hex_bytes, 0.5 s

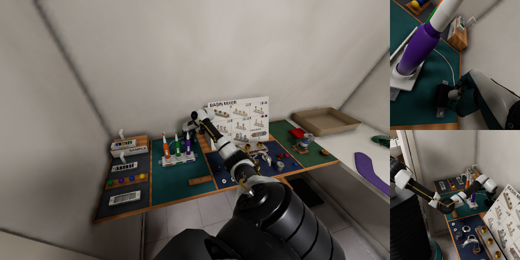R -32 583 629, 3 98 20, -99 0 10, 14, tips 15 27 124, 15 67 125, 6 43 69, -10 40 63, -22 40 58. Base. Head -44 39. Camera 636, 1 64 77, 100 -1 0

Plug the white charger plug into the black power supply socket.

7B98086A7800800800DC37FE80D8007FE7F380280880C8538008008008017FB80D800800800800800
